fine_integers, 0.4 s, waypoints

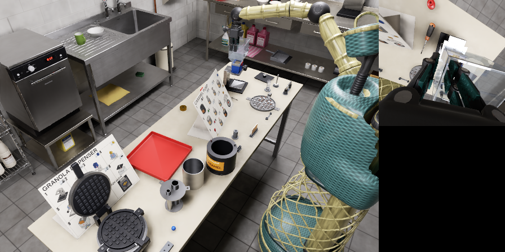R 927 -184 1172, 2 -2 -100, 40 -91 2, 22. Base. Camera -279 1267 2077, 57 -49 -66, -66 -75 -1
92741,-18424,117240,30564,6433,190,2201,0,0,0

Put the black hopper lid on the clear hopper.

92208,-18751,121292,30555,6438,215,2200,0,1,-1
